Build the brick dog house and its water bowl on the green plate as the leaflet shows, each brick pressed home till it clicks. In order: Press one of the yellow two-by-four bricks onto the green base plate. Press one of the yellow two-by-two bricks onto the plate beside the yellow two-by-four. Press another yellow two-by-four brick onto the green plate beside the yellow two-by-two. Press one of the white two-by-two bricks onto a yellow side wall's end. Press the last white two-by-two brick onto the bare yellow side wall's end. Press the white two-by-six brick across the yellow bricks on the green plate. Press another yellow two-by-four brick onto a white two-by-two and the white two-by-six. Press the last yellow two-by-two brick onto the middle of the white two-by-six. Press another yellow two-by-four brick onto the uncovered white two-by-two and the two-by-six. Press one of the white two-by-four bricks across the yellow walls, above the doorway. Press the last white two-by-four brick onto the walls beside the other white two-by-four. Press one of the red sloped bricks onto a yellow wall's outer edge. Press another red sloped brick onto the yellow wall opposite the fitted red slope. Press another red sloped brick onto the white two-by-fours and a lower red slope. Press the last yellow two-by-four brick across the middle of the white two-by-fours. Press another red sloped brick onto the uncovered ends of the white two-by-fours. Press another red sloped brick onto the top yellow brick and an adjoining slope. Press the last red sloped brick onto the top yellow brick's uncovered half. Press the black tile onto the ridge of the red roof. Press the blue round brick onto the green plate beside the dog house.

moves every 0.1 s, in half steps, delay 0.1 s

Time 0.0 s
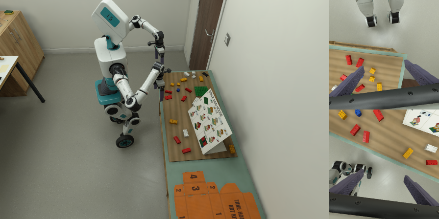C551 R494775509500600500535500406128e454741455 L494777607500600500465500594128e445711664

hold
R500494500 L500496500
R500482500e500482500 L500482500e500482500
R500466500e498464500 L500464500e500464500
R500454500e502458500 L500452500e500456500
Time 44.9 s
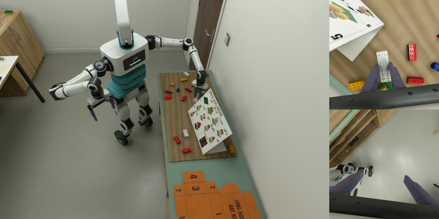C551 R407756445500600500430500429128e341721458 L580815542501600500410501545030e553727607

L565454583502466502500
L576472597500464500500e492488549
L578478598500464500500e489488545
L578486598500462500500
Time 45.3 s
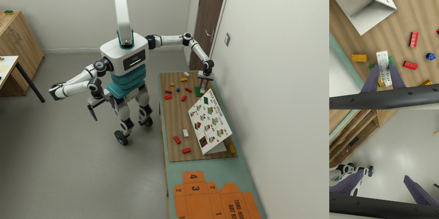C551 R408756445500600500430500429128e341721458 L594805560500600500402500521030e552722618

L571502590502464498500
L545552558502472498500
L518596522500482498500
L504592503
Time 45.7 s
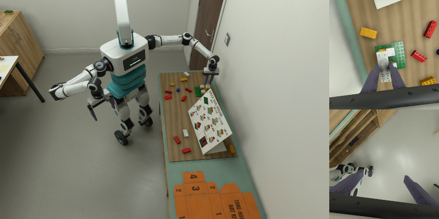C551 R407756445500600500430500429128e341722458 L607811576499600500400499497030e551724622

L500560498
L500532500500500500500
L500516500
hold
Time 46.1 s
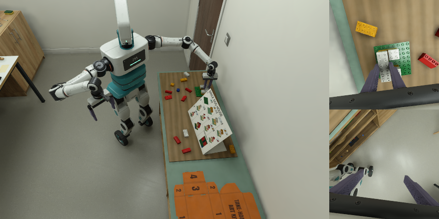C551 R407756445500600500430500429128e341722458 L607823576500600500400500495030e551730619

hold
hold
L498502500
L494506499
L494508499
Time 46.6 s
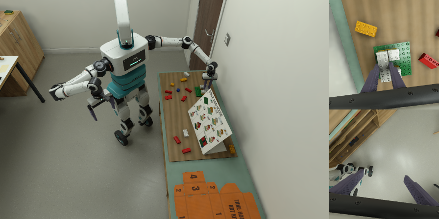C551 R407756445500600500430500429128e341722458 L606824575500600500400500495030e551730619

hold
L500502500
L500504500
L500514500
L500526500
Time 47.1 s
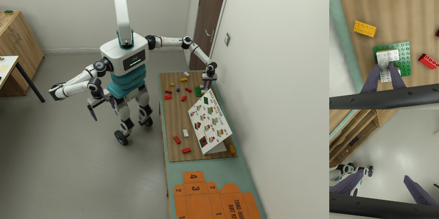C551 R407756445500600500430500429128e341721458 L606825575500600500400500495030e551731618

L500536500
L500546500500500500500
L500544500
hold
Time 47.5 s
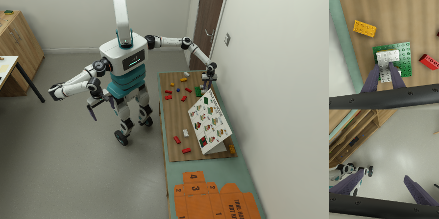C551 R406756445501600500430500429128e341721458 L606825575500600500400500495030e551731617

hold
L500522500
L500504500500500500513
L500502500
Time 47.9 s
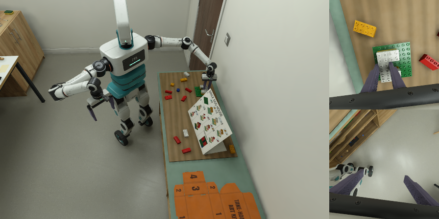C551 R407756445500600500430500429128e341721458 L606826575500600500400500495030e551731618

L500500500
hold
L500496500
L498472500
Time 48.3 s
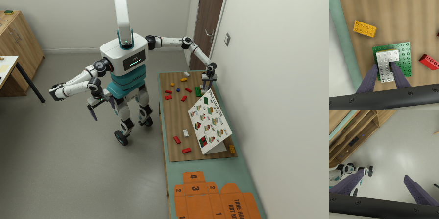C551 R407756445500600500430500429128e341722458 L606826575500600500400500495043e551731619

L493444505500500500538
L469440524500496500500e488464557
L439452547502492500500e474466587
L419482559502490502500
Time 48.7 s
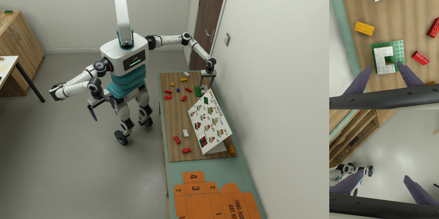C551 R407756445500600500430500429128e341722458 L599814580501600500400501492081e548724631

L411510564500488502500
L409524567500486502500
L409524567500486502500
L411524565500488502500
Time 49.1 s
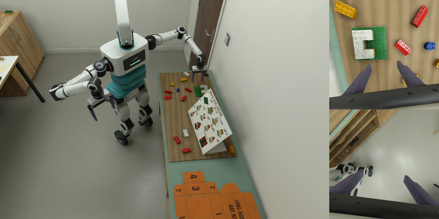C551 R408756445500600500430500429128e341722458 L582817593501600500401501483081e540724647

L411524565500488502500
L411526564502488502500
L416528560502488502500
L440528543500492502500e452500533
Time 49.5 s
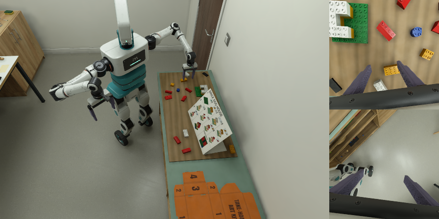C551 R407756445500600500430500429128e341722458 L563822607500600500403500474081e526724663

L467526524500496500500
L488516510
hold
hold
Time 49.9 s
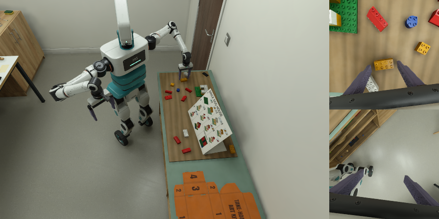C551 R407756445500600500430500429128e342722458 L556826612500600500404500471081e519724668

hold
L500512498
L500524498
L500524500
L500518500500500502460
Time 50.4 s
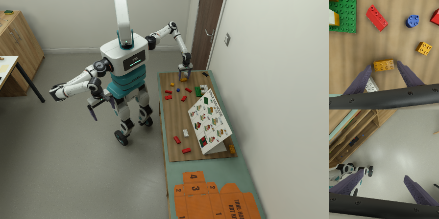C551 R407756445500600500430500429128e342722458 L556830612500600500404500472081e521724666

L500512500500500502460
L500506500500500500460
hold
hold
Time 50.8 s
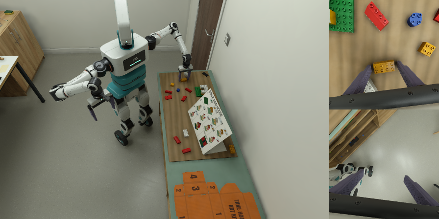C551 R407756445500600500430500429128e342722458 L556832612500600500404500472076e522724666

L500500500500500500460
L500500500500500500490
L500500500500500500490
L500500500500500500490
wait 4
L512478492500502500500
L528458481500504500500
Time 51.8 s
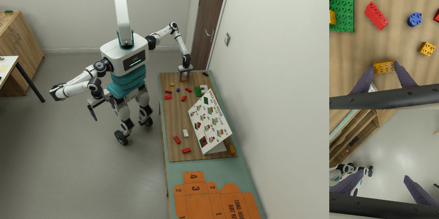C551 R407756445500600500430500429128e342722458 L556832612500600500404500472062e522724666

L556458465500508500500
L580468449500512500500
L592472441500514500500
L594474442500514498500
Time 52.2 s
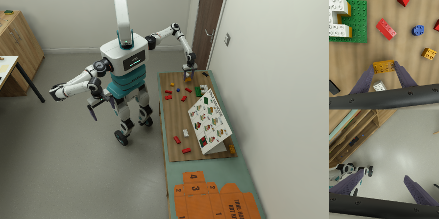C551 R407756445500600500430500429128e342722458 L570823603499600500402499479062e532725657

L594474442500514498500e562496429
L592474441500514498500e557492422
L591474443500514498500e549492418
L586480448500514498500e541496421
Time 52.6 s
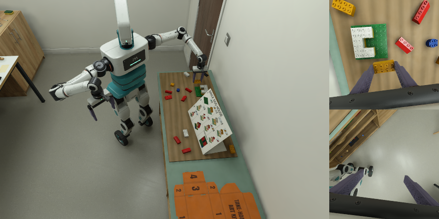C551 R407756445500600500430500429128e341722458 L591817590499600500401499489062e544724639

L561500463
L532518482500504498500
L513520497
L504512501
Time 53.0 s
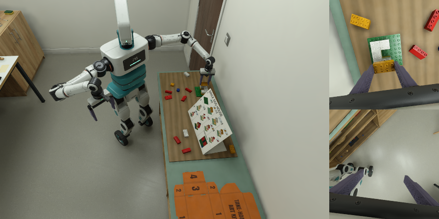C551 R407756445500600500430500429128e341722458 L602817583500600501400500496062e549725629

L500506500
hold
hold
hold
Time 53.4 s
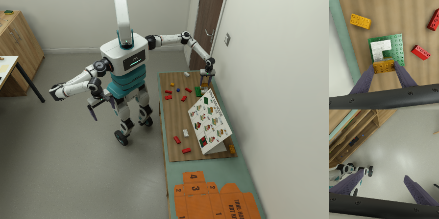C551 R407756445500600500430500429128e341722458 L602819583500600500400500495062e549726629

L500504502
L500508500
hold
L500504498
hold
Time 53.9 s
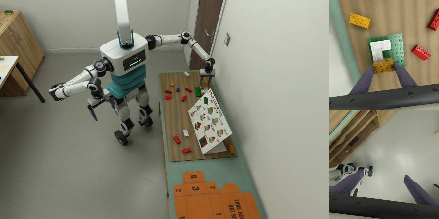C551 R407756445500600500430500429128e341722458 L602820583500600500400500495062e549726629

L502506500
L500514500
L500522500
L500532500
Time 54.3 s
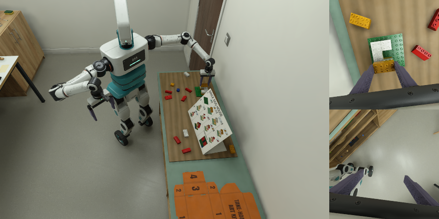C551 R407756445500600500430500429128e341722458 L602820583500600500400500495062e549726629

L500538500
L500536500
hold
L500536502500500502500
hold
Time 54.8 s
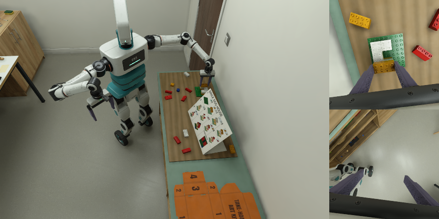C551 R407756445501600500430500429128e341722458 L602821583500600500400500495062e549727628

hold
L500518500
L500504500500500500513
L500502500
L500500500
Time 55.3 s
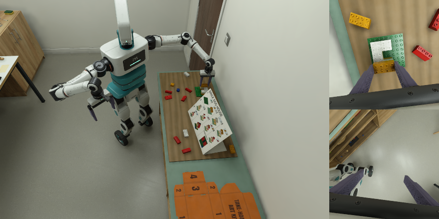C551 R408756445500600500430500429128e341722458 L602821583500600500400500495076e549727629

hold
L498494500
L498470500
L491446502500502500474
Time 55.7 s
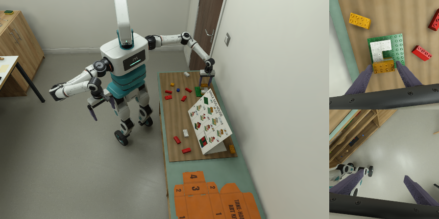C551 R408756445500600500430500429128e341722458 L602818583500600500400500495075e549726630

L460442506500506500500
L422456511500510502500
L401486516500512502500
L390512516500516500500
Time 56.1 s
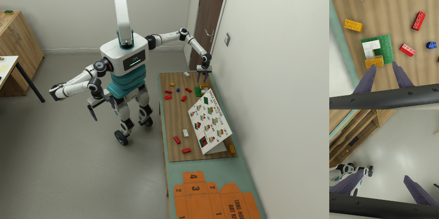C551 R407756445500600500430500429128e341722458 L587809585500600500400500502049e543723643

L386526518502516502500
L388528518502516502500
L389528516500516502500
L387528516500516502500
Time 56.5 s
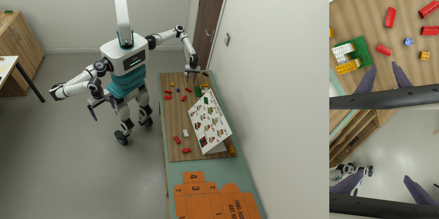C551 R407756445500600500430500429128e341722458 L566814588501600500401501513049e536724652

L387528516500516502500
L389528516500516502500
L390528516500516502500
L399530514500514502500
